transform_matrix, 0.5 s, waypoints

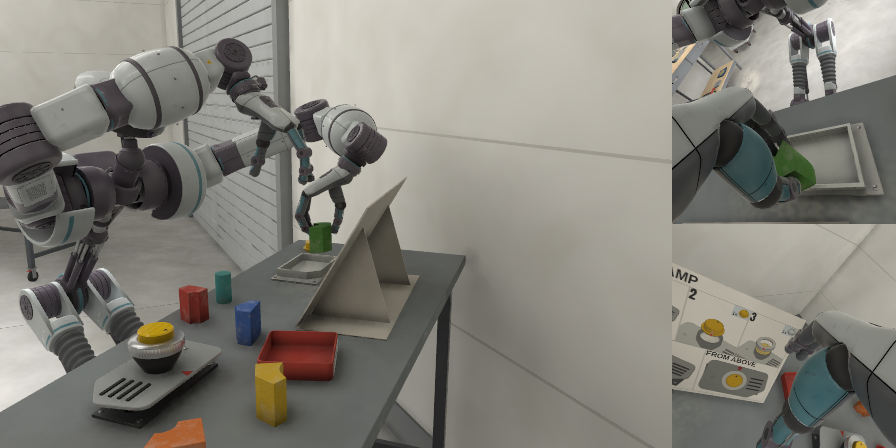R 719 -22 313, 0 0 -100, 100 0 0, 119, tips 21 -14 152, 30 130 154, 6 130 155. L 636 243 128, 2 0 -100, 81 59 2, 40, tips 22 -26 153, 29 -86 155, 6 -87 155. Base. Camera 1497 -943 474, -55 80 -22, 82 57 0
right matrix: 0.001 1.000 -0.001 0.719 1.000 -0.001 -0.001 -0.022 -0.001 -0.001 -1.000 0.313; gripper: 0.119; thumb: 0.021 -0.014 0.152; index: 0.030 0.130 0.154; middle: 0.006 0.130 0.155
left matrix: -0.592 0.806 0.017 0.636 0.806 0.592 0.003 0.243 -0.008 0.015 -1.000 0.128; gripper: 0.040; thumb: 0.022 -0.026 0.153; index: 0.029 -0.086 0.155; middle: 0.006 -0.087 0.155
base: 0.000 0.000 0.000

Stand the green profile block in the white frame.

right matrix: 0.001 1.000 -0.001 0.719 1.000 -0.001 0.001 -0.022 0.001 -0.001 -1.000 0.312
left matrix: -0.261 0.965 0.015 0.630 0.965 0.261 0.009 0.201 0.004 0.017 -1.000 0.101; gripper: 0.025; thumb: 0.023 -0.041 0.150; index: 0.030 -0.076 0.153; middle: 0.006 -0.081 0.153
